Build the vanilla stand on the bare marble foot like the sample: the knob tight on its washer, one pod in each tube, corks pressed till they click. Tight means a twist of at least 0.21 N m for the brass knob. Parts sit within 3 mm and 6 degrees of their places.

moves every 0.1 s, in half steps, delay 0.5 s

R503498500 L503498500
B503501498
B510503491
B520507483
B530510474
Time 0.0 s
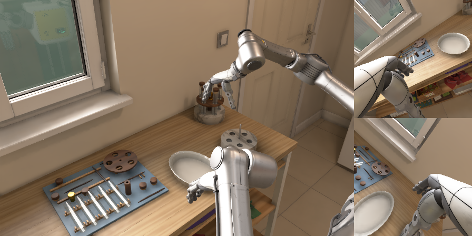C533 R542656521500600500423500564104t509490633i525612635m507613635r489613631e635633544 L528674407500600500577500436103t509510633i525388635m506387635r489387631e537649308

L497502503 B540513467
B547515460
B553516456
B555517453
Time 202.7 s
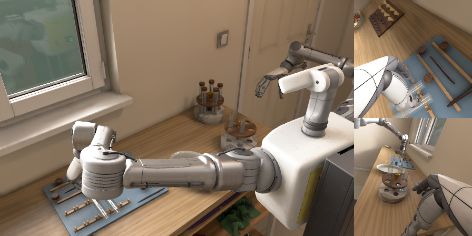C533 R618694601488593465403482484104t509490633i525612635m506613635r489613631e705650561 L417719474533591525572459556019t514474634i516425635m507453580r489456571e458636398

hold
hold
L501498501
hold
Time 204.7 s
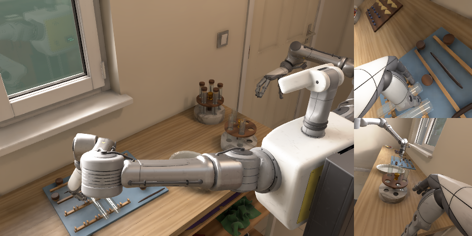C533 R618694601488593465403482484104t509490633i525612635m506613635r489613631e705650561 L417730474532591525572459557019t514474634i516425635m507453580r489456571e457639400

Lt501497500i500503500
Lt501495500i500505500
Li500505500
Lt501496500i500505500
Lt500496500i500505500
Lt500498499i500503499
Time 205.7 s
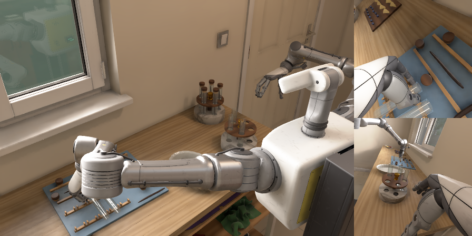C533 R618694601488593465403482484104t509490633i525612635m506613635r489613631e705650561 L417731474532591525572460556012t515470634i516429636m507453580r489456571e457639400

Lt500493499m500500497r500500497
Lt500493499m500500497r500500497
hold
L501496499t500493498m500500497r500499497
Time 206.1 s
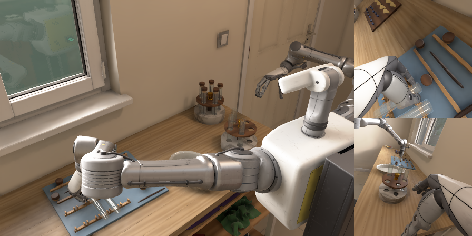C533 R618694601488593465403482484104t509490633i525612635m506613635r489613631e705650561 L417731474532591525572460556011t515469634i517430635m507453576r489456568e457639400

L500490497
L501478493499498501500
L503462489494498506500t500493498m500499498r500499499
L510446487490500513500
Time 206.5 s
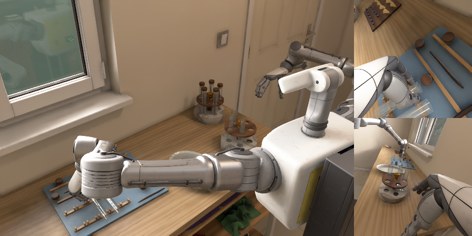C533 R618694601488593465403482484104t509490633i525612635m506613635r489613631e705650561 L417731474532591525572460556011t515469634i516430635m507453573r489456565e457639400

L518434487486500520500
L528426483482500524500
L534422477478500526500
L538420473476500527500
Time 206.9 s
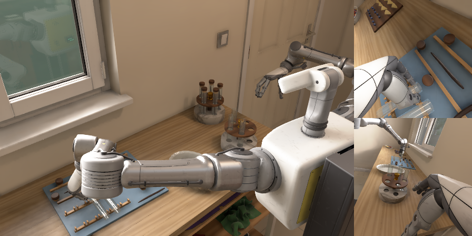C533 R618694601488593465403482484104t509490633i525612635m506613635r489613631e705650561 L417726472529593523573463557011t515469634i516430635m507452570r489455562e457638399

L539418466478500526500
L531414469483500520500
L518410479490500510500
L508422491494500503500
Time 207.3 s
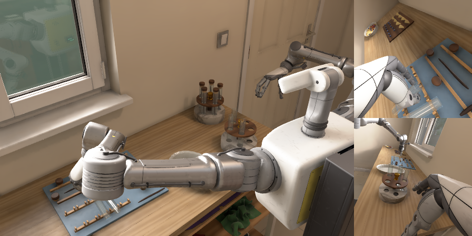C533 R618694601488593465403482484104t509490633i525612635m506613635r489613631e705650561 L421713469515598512577481560011t515469634i516431635m507452569r489455562e460634395

L503444497
L500468500t500493499
hold
Lt500493499
